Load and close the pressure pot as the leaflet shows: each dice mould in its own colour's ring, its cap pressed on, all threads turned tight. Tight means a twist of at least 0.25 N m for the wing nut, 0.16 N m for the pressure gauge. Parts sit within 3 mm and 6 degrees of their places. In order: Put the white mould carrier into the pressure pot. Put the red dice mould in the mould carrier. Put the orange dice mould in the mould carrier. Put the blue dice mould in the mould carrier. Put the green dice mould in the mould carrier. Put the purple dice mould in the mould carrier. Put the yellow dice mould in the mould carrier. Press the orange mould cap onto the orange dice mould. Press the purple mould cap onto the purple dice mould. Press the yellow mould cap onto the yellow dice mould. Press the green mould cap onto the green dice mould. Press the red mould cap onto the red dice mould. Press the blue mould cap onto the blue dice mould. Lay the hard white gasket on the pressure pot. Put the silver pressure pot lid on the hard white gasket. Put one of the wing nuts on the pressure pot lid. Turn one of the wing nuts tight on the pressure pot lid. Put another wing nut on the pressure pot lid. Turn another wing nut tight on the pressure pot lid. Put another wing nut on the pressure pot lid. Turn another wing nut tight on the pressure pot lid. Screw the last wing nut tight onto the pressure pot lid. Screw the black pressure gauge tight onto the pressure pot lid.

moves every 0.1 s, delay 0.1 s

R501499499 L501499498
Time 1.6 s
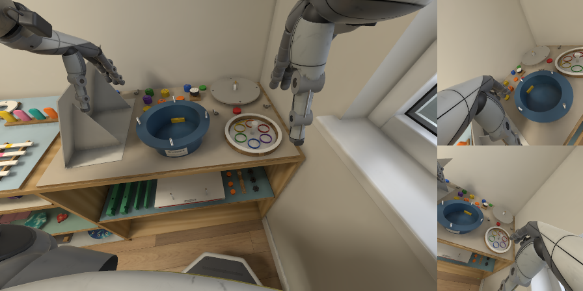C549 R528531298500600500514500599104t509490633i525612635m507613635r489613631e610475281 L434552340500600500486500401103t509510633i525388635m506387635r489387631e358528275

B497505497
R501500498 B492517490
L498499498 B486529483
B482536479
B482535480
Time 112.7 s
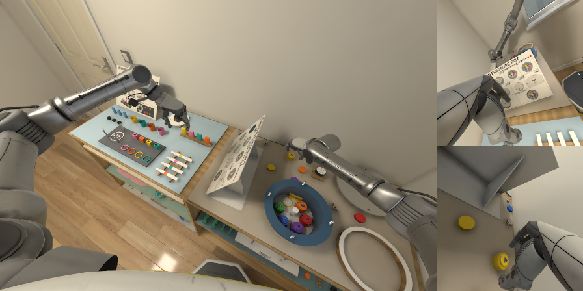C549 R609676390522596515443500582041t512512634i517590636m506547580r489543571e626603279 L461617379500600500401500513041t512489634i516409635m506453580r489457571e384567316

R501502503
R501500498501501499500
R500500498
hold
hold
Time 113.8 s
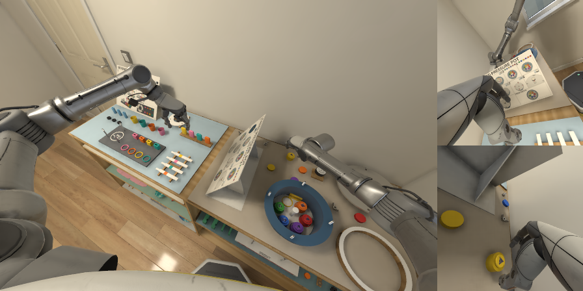C549 R610679394525596516448500585041t512512634i517590636m506547580r489543571e622605282 L461616379500600500401500513041t512489634i516410635m506453580r489457571e384567316

R500520500500499500500t501508501i499492500
R500516500t502509501i500490500
R500509499t501508500i500489500
Rt501507500i500489500
Rt499495500i500494500
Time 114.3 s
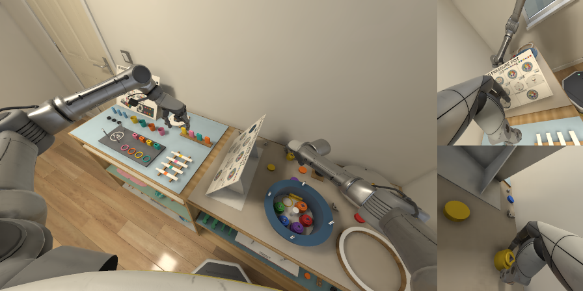C549 R610687395525596516447500585024t514522634i516578636m506547580r489543571e617607284 L461617379500600500401500513041t512489634i516409635m506453580r489457571e384567316

Rt499500499i500497499
Rt500507498i501493498m500500498r500500498
Rt501513498i502489497m500500496r500500497
Rt500512498i501488497r500500497
Rt501512498i501487497m500500497r500500497
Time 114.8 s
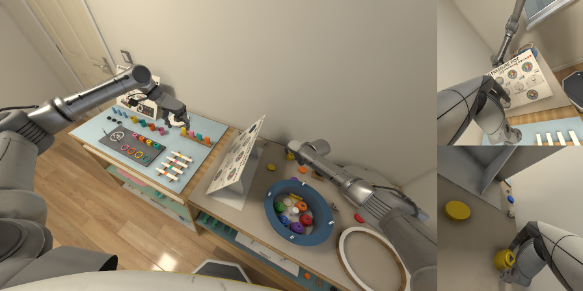C549 R610687395525596516447500585023t514522634i517574635m506547576r489544568e617607284 L461617379500600500401500513041t512489634i516410635m506453580r489457571e384567316

Rt501512498m500500497r500500497
Rt501512498m500500497r500500497
R500498498t500513498m500500497r500501497
R500497498t500513498m500500497r500501497
Rt501513498m500500497r500501497
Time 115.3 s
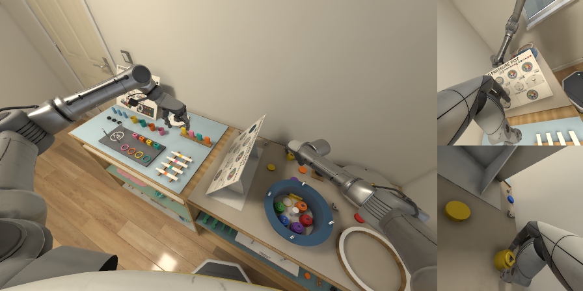C549 R610687394525596516447500585023t514522634i516574635m507547572r489544564e617607284 L461617379500600500401500513041t512489634i516410635m506453580r489457571e384567316

Rt501512498m500500497
Rt501512498m500501498r500501498
Rt501512498m500501498
R499492498t501512498r500502499
R498480496t500512498
R496473488500497500500t500512498
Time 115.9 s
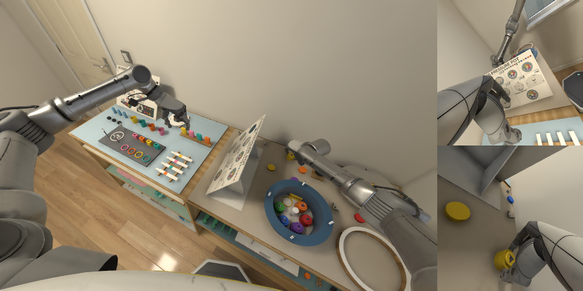C549 R610686394525596516447500585023t514522634i516574635m507548568r489546560e618607283 L461617379500600500401500513041t512489634i516409635m506453580r489457571e384567316

R493472475500491500500t500512498
R490475464500486500500t500512498
R488479458500484501500t500513498
R486483455499482501500t500513498
R486484455499482501500t500512498
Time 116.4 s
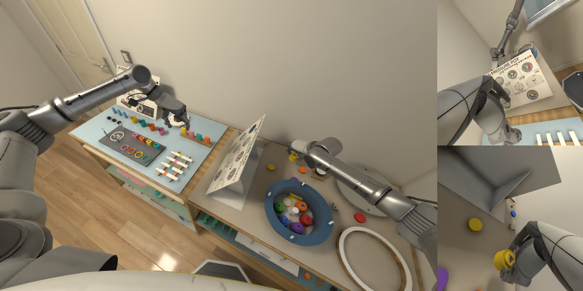C549 R605672381522595521433499574023t514522634i516574635m507548567r489547560e633601270 L461616379500600500401500513041t512489634i516410635m506453580r489457571e384567316

R486484455499482501500t500512498
R485484455499482500500t500512498
R485483454499482500500t500512498
R486483454498482501500t500512498
R486484455498483501500t500512498
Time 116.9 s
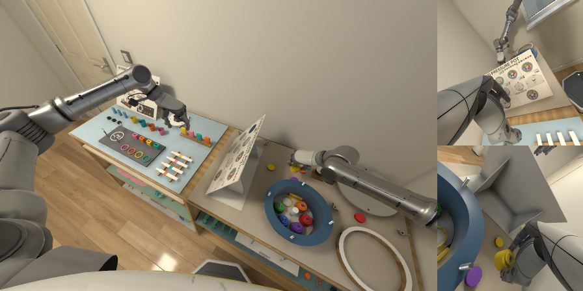C549 R597663357515595527412500548023t514522634i516574635m507548567r489547560e647589257 L461617379500600500401500513041t512489634i516410635m506453580r489457571e384567316

R486485455499483501500t500512498
R486491455499482501500t500512498
R486501456499482501500t500512498e508480493
R488507462499485500500t500512498
R490507472499489500500t500512497
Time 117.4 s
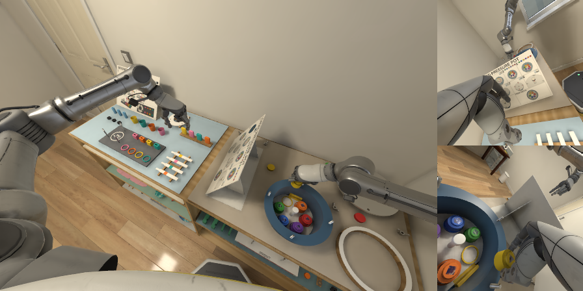C549 R590658334505595530401500517023t514522634i516574635m507548567r489547560e655575248 L461616379500600500401500513041t512489634i516410635m506453580r489457571e384567316

R494505482498493501500t500512497
R497502491t500512498
R499500497499499500500t500512498
Rt500512498
Rt500513498
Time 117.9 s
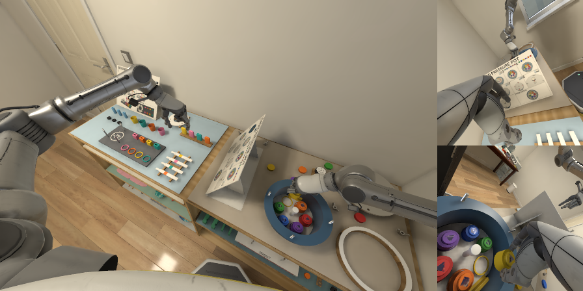C549 R587661326502596529400500505023t514522634i516574635m507548567r489547560e655573247 L461617379500600500401500513041t512489634i516409635m506453580r489457571e384567316

Rt500513498
Rt500513498
Rt500512498
Rt500512498
Rt500513498
Rt500513498
Rt500513498
Rt500512498
R499499499t499512498
Rt499513498
Rt499513498
Rt499513498
Rt499513497
R500501499t499513497
R500511500t499512497
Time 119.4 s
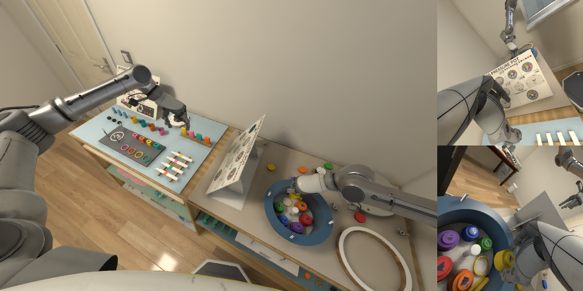C549 R587661326502596529400500505023t514522634i516574635m507548567r489547560e655574247 L461617379500600500401500513041t512489634i516409635m506453580r489457571e384567316

R499523500t499512498
R500533500t499512498
R500539500t499512498
R500535499t499513498
R500526499t499513498
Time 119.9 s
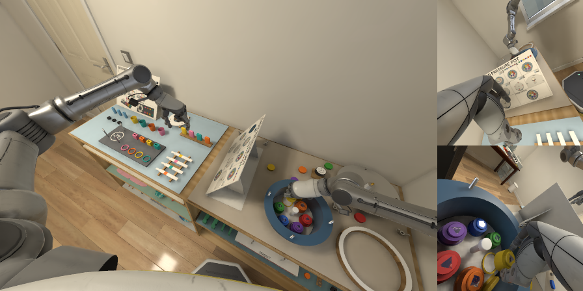C549 R587675326501596529400500505023t514522634i516574635m507548567r489547560e652583249 L461617379500600500401500513041t512489634i516409635m506453580r489457571e384567316

R500516499t499513498
R499510499t499513498
Rt499512498
Rt499513497
Rt499513497
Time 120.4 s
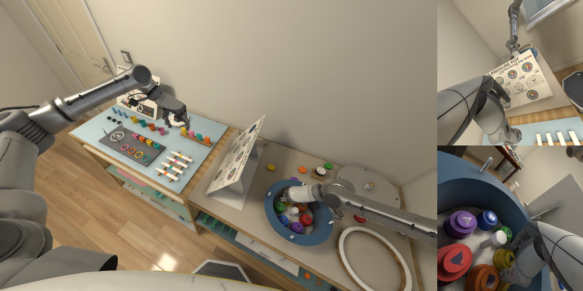C549 R587684326501596529400500505023t514522634i516574635m507548567r489547560e649588250 L461617379500600500401500513041t512489634i516409635m506453580r489457571e384567316

Rt499512498
Rt499512498
Rt499512498
Rt499509498i502491498
R500500499t500503500i501497500
Rt500499500i499500500
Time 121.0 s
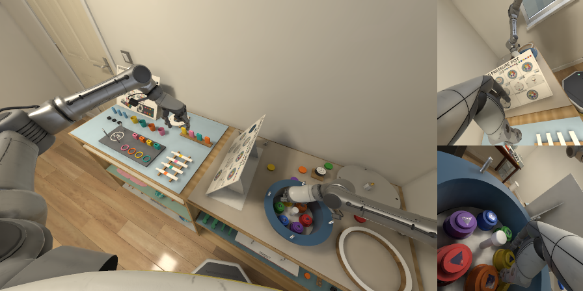C549 R587684326502596529400500505024t514522634i517574635m507548567r489547560e649588250 L461617379500600500401500513041t512489634i516409635m506453580r489457571e384567316

Ri499500500
Rt500499500i500501500
hold
Rt499497500i500503500
R499499499t499496500i500507500m500499504r500498503
Rt500497500i500507500m500499506r500497507
Rt500499500i500504500m500500506r500497507
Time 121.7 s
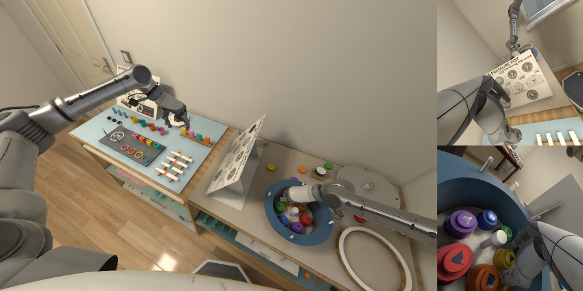C549 R587684326502596529400500505031t513517634i516581636m507548570r489546562e649588250 L461617379500600500401500513041t512489634i516409635m506453580r489457571e384567316

Rt500501500m500500507r500499506
Rm500500506r500500504
Rm500499505r500500503
Rt500501500
Rm500500501
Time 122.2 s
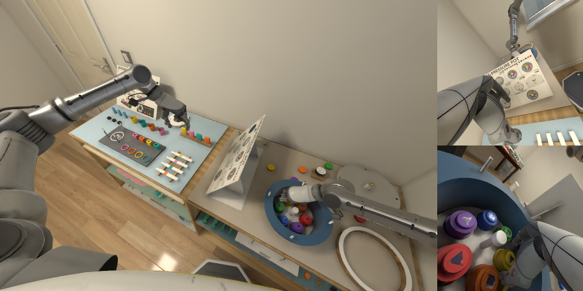C549 R587684326502596529400500505032t513517634i516583636m507547580r489544571e649588250 L461617379500600500401500513041t512489634i516410635m506453580r489457571e384567316

R500497499t500498500i500502500
R500485499t499495500i500506500
R500470499t499494500i500507500
R500457498
R500451500500501500500
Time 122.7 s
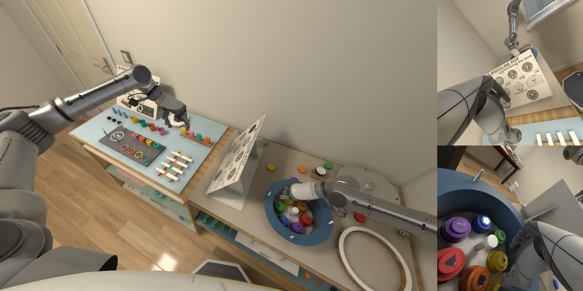C549 R587675326502596529400500505040t512513634i516590636m507547580r489544571e651584248 L461617379500600500401500513041t512489634i516410635m506453580r489457571e384567316

R504461506500507500500t500499500
R509475513499513500500
R512482518500516500500
R514483520500518500500
R515486519500519500500
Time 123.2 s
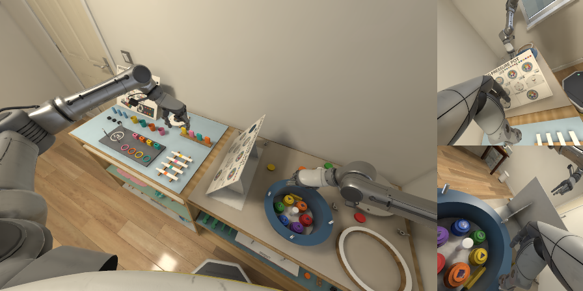C549 R591659333508596528403501525042t512511634i516591636m507547580r489544571e655576246 L461617379500600500401500513041t512489634i516409635m506453580r489457571e384567316

R515490519501519500500
R514498519501519500500
R514505520501519500500
R514512520501519500500
R515516520501519499500
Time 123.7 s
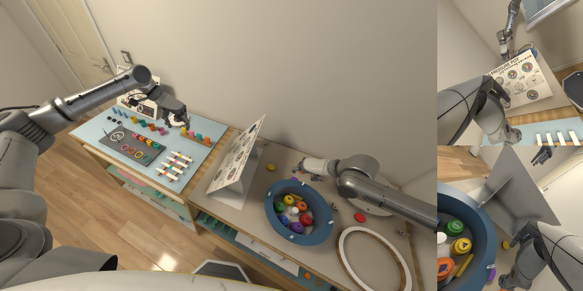C549 R600657344516596523418500558042t512511634i516591636m507547580r489544571e653584244 L461616379500600500401500513041t512489634i516409635m506453580r489457571e384567316

R515518520501519499500
R514519520501519499500
R514519520501519499500
R514519520501519499500
R514519520501519499500
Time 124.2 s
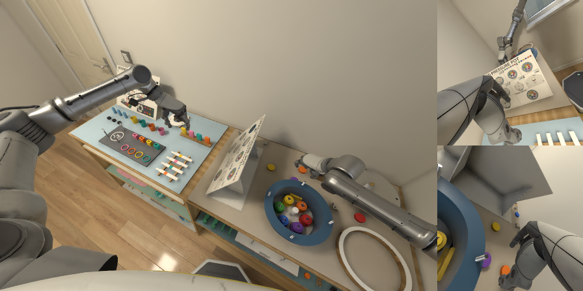C549 R608667356523596516444500583042t512511634i516591636m507547580r489544571e643601246 L461616379500600500401500513041t512489634i516409635m506453580r489457571e384567316

R514519520501519499500
R515519520501519499500
R515519520501519499500
R514519520501519498500
R513518519500518498500
